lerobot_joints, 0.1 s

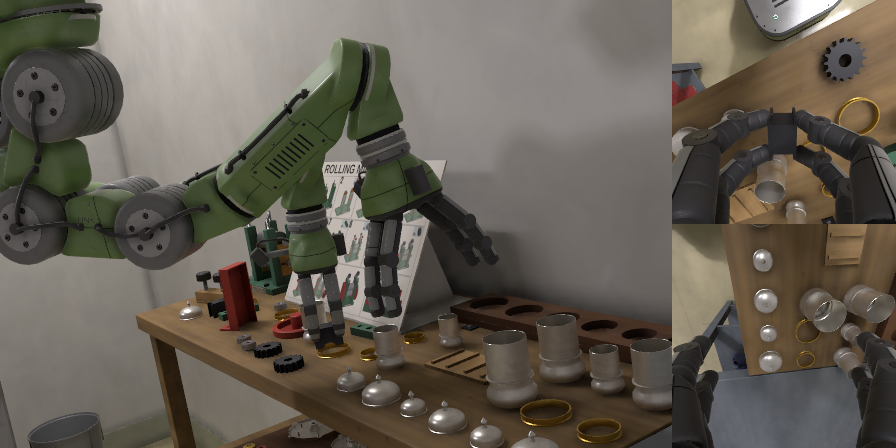R joints 45 -25 93 56 121 146 76, 380 -500 183, 14 -15 -98, 99 1 14, 126, tips 18 -74 147, 18 74 147, -18 74 147, -18 -74 147. L joints -53 8 64 32 48 -131 -16, 384 -200 75, 0 0 -100, 45 89 0, 18, tips 19 15 146, 18 -19 146, -18 -18 146, -18 16 145. Torso joints 706. Base. Camera -186 -1307 430, 48 86 -16, 85 -50 -17
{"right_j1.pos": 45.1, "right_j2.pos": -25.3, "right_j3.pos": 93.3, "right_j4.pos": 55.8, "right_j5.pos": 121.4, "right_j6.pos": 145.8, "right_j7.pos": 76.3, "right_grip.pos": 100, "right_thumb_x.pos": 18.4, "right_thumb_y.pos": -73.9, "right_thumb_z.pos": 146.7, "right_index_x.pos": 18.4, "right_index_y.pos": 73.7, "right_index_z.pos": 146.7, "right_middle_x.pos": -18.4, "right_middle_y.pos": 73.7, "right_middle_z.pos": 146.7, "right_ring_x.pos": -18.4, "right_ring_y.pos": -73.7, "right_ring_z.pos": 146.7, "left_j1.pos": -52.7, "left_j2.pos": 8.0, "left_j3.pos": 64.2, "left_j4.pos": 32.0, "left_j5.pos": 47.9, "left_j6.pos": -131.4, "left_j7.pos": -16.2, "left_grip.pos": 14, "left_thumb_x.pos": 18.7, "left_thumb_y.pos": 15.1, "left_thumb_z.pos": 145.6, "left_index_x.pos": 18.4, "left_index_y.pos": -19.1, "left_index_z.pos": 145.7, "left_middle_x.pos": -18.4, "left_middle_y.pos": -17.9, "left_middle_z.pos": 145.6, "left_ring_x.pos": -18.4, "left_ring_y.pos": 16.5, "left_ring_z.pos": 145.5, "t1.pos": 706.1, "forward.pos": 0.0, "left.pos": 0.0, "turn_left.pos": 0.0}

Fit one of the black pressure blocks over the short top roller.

{"right_j1.pos": 45.1, "right_j2.pos": -25.4, "right_j3.pos": 93.4, "right_j4.pos": 55.8, "right_j5.pos": 121.5, "right_j6.pos": 145.8, "right_j7.pos": 76.3, "right_grip.pos": 100, "right_thumb_x.pos": 18.4, "right_thumb_y.pos": -73.8, "right_thumb_z.pos": 146.7, "right_index_x.pos": 18.4, "right_index_y.pos": 73.6, "right_index_z.pos": 146.7, "right_middle_x.pos": -18.4, "right_middle_y.pos": 73.6, "right_middle_z.pos": 146.7, "right_ring_x.pos": -18.4, "right_ring_y.pos": -73.6, "right_ring_z.pos": 146.7, "left_j1.pos": -52.7, "left_j2.pos": 8.5, "left_j3.pos": 69.6, "left_j4.pos": 29.0, "left_j5.pos": 51.4, "left_j6.pos": -136.5, "left_j7.pos": -12.7, "left_grip.pos": 3, "left_thumb_x.pos": 18.6, "left_thumb_y.pos": -18.6, "left_thumb_z.pos": 125.0, "left_index_x.pos": 18.4, "left_index_y.pos": 27.1, "left_index_z.pos": 114.1, "left_middle_x.pos": -18.4, "left_middle_y.pos": 29.0, "left_middle_z.pos": 113.1, "left_ring_x.pos": -18.4, "left_ring_y.pos": -27.8, "left_ring_z.pos": 113.8, "t1.pos": 706.3, "forward.pos": 0.0, "left.pos": -0.1, "turn_left.pos": 0.0}
